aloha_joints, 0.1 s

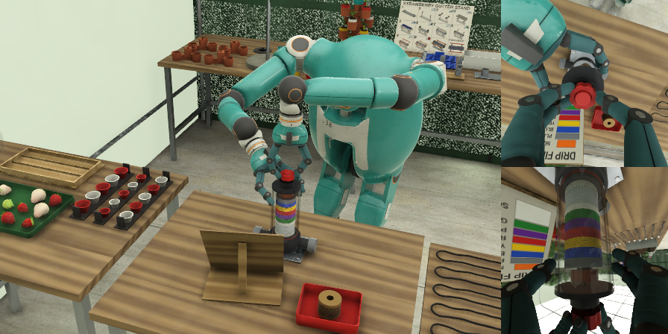R joints 70 33 -48 80 87 -46 -118, 587 81 176, 27 81 -52, -95 31 -1, 83, tips 0 -52 146, 12 48 147, -12 48 147. L joints 108 35 -77 56 -80 95 164, 587 88 250, 0 -1 -100, -49 87 0, 29, tips 0 23 145, 12 -22 146, -12 -24 146. Torso joints 473. Base. Camera 1661 782 975, -69 -53 -49, -61 79 1
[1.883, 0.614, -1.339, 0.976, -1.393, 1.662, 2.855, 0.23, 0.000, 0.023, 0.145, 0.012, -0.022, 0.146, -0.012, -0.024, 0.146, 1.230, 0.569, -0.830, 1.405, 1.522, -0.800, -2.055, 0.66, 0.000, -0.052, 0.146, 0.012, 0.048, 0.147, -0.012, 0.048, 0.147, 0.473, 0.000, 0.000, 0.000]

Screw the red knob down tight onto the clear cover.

[1.879, 0.611, -1.338, 0.973, -1.397, 1.660, 2.801, 0.11, 0.000, 0.000, 0.136, 0.012, -0.005, 0.141, -0.012, -0.006, 0.140, 1.229, 0.570, -0.828, 1.405, 1.525, -0.801, -2.058, 0.86, 0.000, -0.064, 0.146, 0.012, 0.063, 0.146, -0.012, 0.062, 0.146, 0.473, 0.000, 0.000, 0.000]
